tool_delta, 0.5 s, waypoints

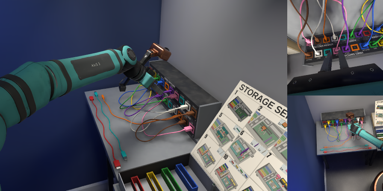R 70 466 894, 63 71 33, -46 0 89, 21. Camera 641, 1 48 88, 100 -2 0

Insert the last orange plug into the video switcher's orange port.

R570644483451500452500
